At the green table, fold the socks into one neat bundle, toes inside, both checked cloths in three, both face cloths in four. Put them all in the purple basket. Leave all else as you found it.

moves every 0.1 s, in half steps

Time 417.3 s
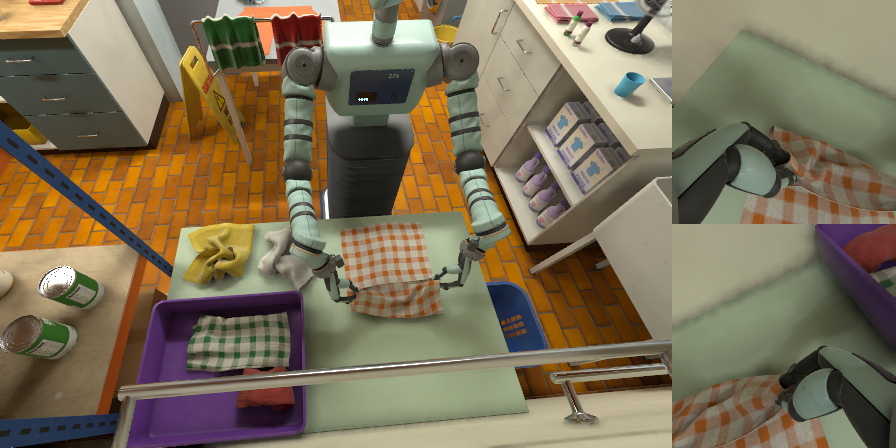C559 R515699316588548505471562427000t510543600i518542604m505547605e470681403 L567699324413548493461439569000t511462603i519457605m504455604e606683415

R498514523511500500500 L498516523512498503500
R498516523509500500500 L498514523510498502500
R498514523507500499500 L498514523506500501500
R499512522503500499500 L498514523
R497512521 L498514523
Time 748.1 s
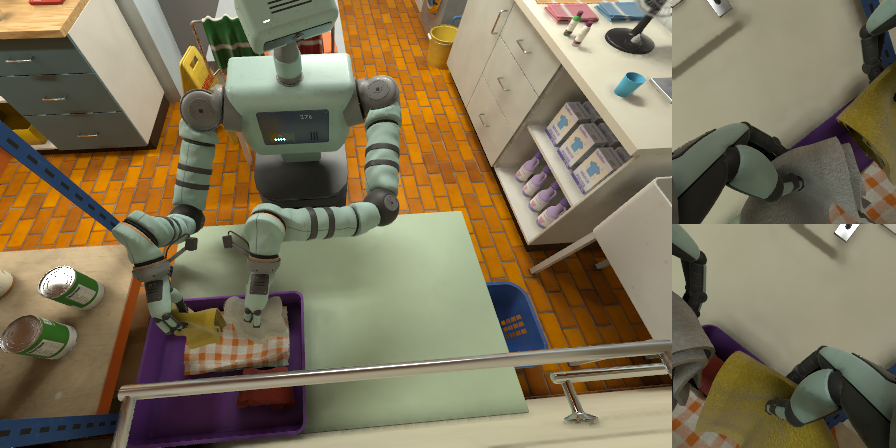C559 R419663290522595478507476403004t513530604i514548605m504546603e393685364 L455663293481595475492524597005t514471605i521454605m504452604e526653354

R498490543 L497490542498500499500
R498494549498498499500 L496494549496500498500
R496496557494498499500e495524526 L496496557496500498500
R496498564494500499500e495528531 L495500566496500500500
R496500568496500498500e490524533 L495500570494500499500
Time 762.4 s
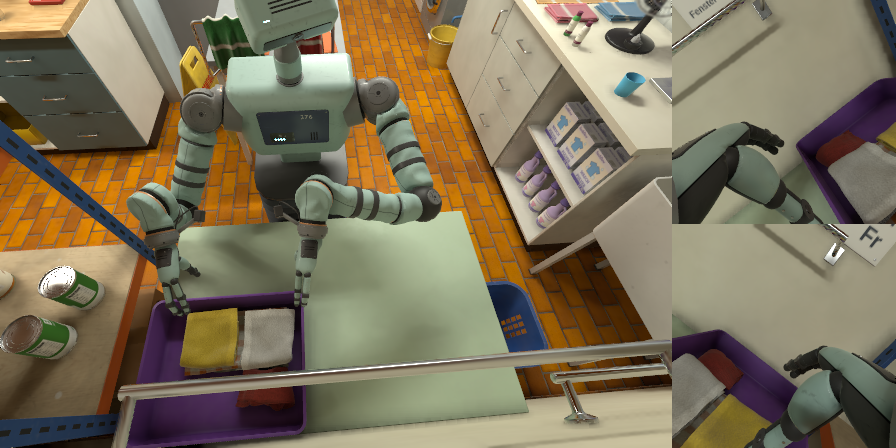C559 R419662305523592469507467406081t513490603i518589604m504590605e385691374 L480662310481592466493533594081t513510603i518411604m504411606e556657360

R503488523e496502505 L530490526
L509498510
R499502502500500500500
L500500500500500500500
hold
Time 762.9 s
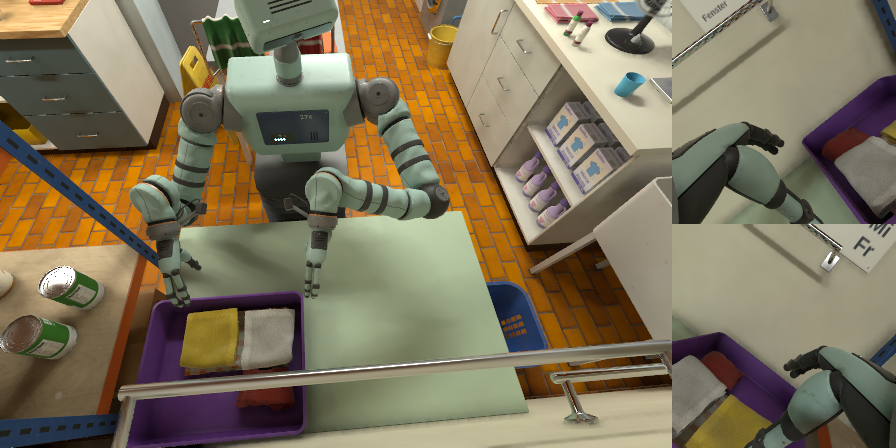C559 R419661308523592468507466406081t513490603i518589604m504590605e385691375 L484661313482592465493534594081t513510603i518411604m504411606e559657362

R501498503 L501498503
R499500497t500502501i500498501m500497500 L497500497t500498501i500502501m500502500
R500512476 L477512472498500499500
R500524452498500499500t500505501 L455524447t500497501i500505501
R498530445496500500500t500501500i500498500 L451530439497500501500i500503501m499500500
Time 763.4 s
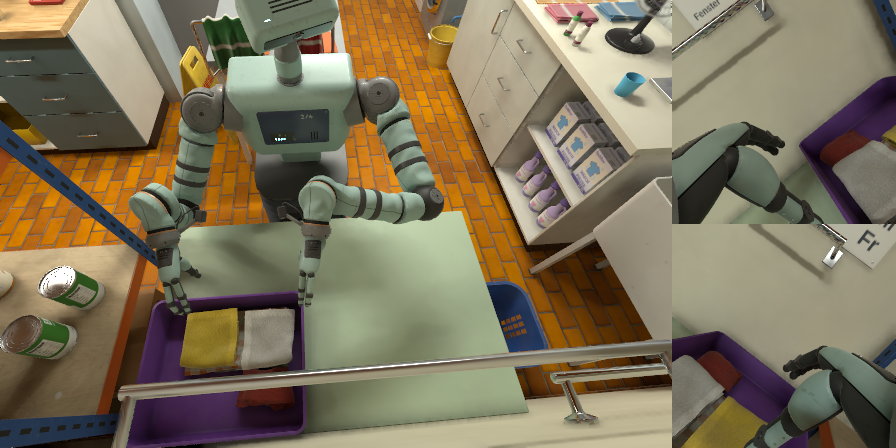C559 R419664302524592468507466406081t513491604i518587605m504587605e386692375 L479664307482592465493534594081t513508604i518414605m504412606e554658360

R499530447t500507502i500495502m500497501 L452530440496500500500t500491502i500507502m500503500
R500530452t500501500i500498500m500498500 L456530446t500496500i500503500m500504500e456496485
R501530454496500500500t500503500i500495500m500495500 L459530449496500500500t500496500m500504500e459494488
R501532459t500502500 L464532453t500498499i500500499m500504500e460500491
R501534463496500500500t500504500i500496500m500495500 L468534458497500503500t500497500i500502500m500504500e463502495
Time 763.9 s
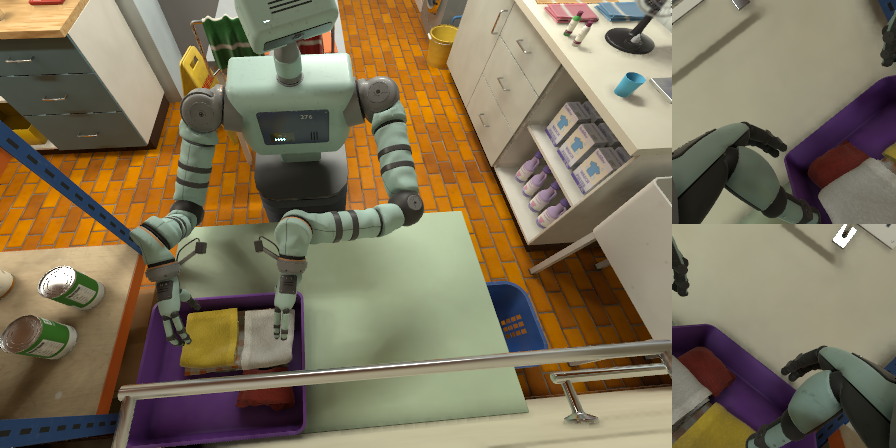C559 R419673288523591466507464407072t513496605i518581605m504583605e389693374 L467673291483591463493536593071t513501605i518419606m503417605e542657356

R500536465t500504500i500496500m500495500 L474536460t500497500i500504500m500505500
R500538465i500495500m500495500 L478536462497500501500t500496500m500505500
R501542468t500503500m500495500 L479542464m500505500
R502542470t500503500i500496500m500495500 L479542464t500496500i500503500m500505500
R501542472t500504500i500498500 L481542468t500498500
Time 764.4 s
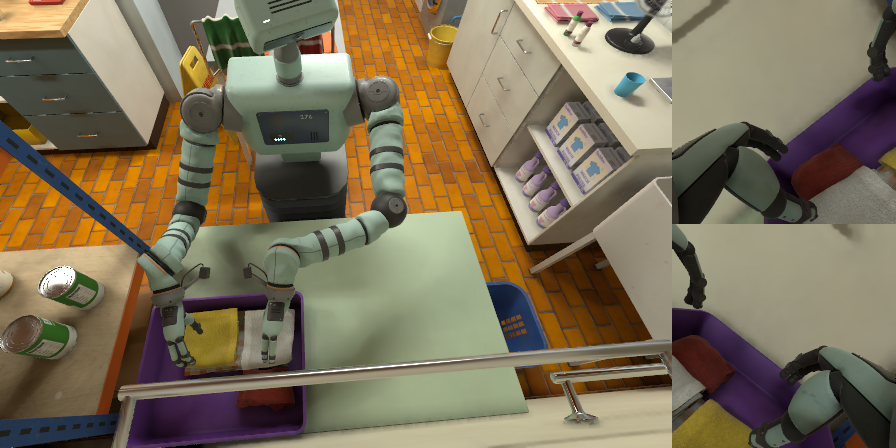C559 R419684278523591465507463407061t513502605i518575605m504575605e390693374 L460684280482591462493537593060t513496605i518423606m503424605e531658356

R502540477i500497500m500496500 L485540474t500497500i500503500m500504500
R501536483t500503500 L489536480i500503500
R500532489m500499500 L493532486t500501500i500499500m500501500
R502528496t500508500i500495500m500497500 L499530493t500494500i500503500m500502500
R501526498t500501500i500499500m499500500 L501526498t500499500i500501500m500501500e495504502
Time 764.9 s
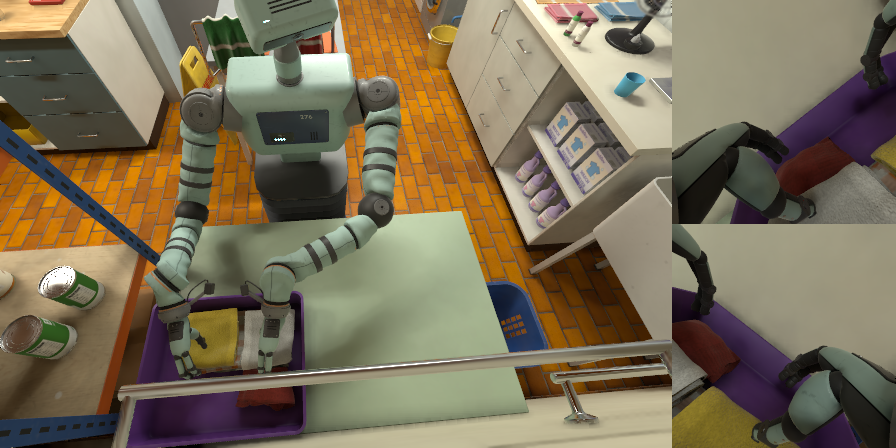C559 R419695273523591465507463408052t513506605i518571605m504571605e391694375 L457695274482591462493537593054t513494605i518426606m503428605e524661357

R500522500t500502500i500498500m500499500 L502522501t500497500m500502500
R502520501t500498500i500502500m500501500 L502520501t500501500i500501500m500500499
R502516501 L502516501
R500510500 L500510500m500499500
R501504498 L501504498
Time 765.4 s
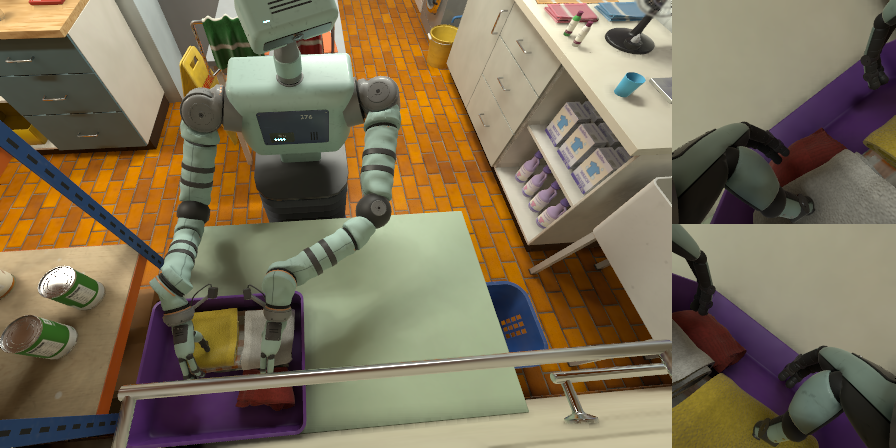C559 R419700273523591465507462408051t513507605i518571605m504571605e392695376 L457700274482591462493537593051t513492605i518428606m503429605e523662357

R502500496 L502500496
R502498496 L502498496
R502498496 L500498496
R501500494 L501498494
R501500492 L503500493
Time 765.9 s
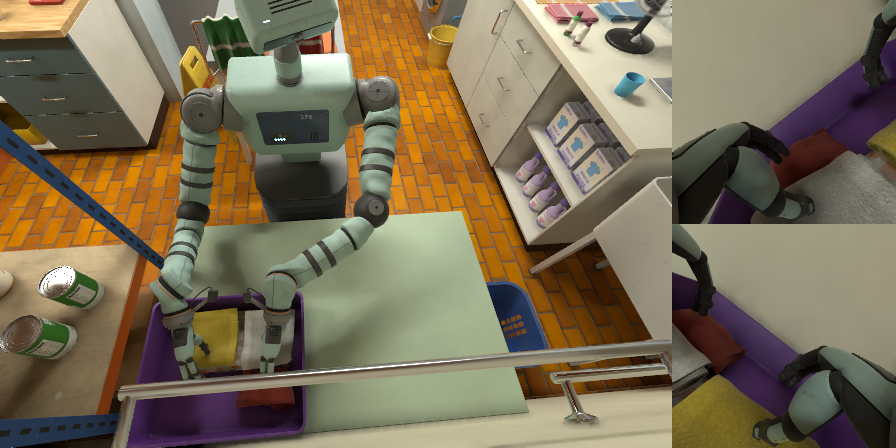C559 R419700271523591465507462408052t513507605i518571605m504571605e392695375 L457700272482591462493537593051t513492605i518428606m503428605e522661357

R501498492 L501500492
R501498492 L501498492
R502498496
L502498501
hold
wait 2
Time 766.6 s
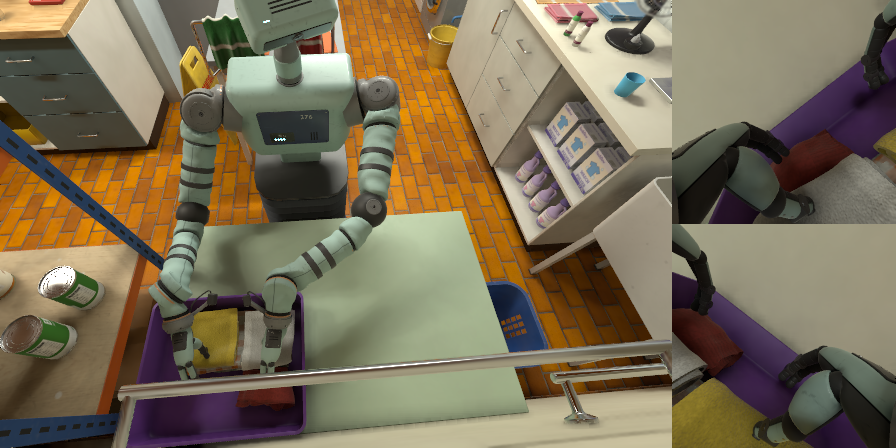C559 R420700269523591465507462408052t513507605i518571605m504571605e392693373 L458700270482591462493537593051t513492605i518428606m503428605e520660357

R501496507 L499496506
R500492511 L500492511
R500494511 L501494513
R500498511 L501498512
R500502511 L500504509
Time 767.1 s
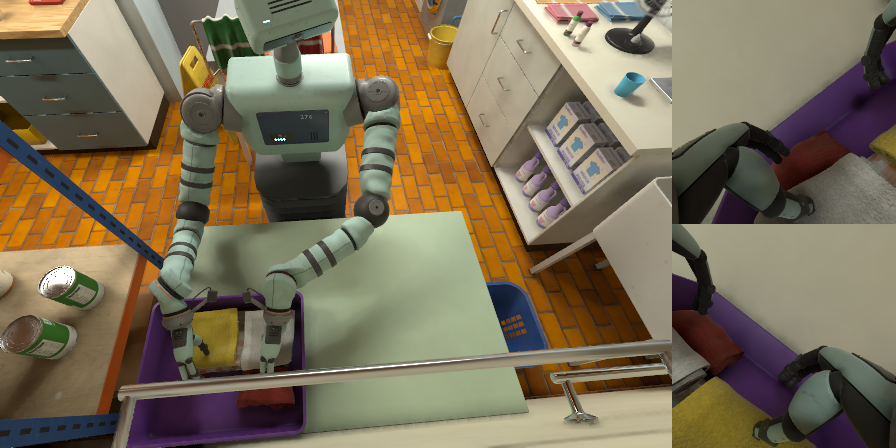C559 R419700271523591465507462408052t513507605i518571605m504571605e392694375 L458699272482591462493537592051t513492605i518428606m503428605e522661357

R500508509 L500510509
R501512507 L500512509
R501512507 L499512506
hold
R500502500 L502502501t500501500
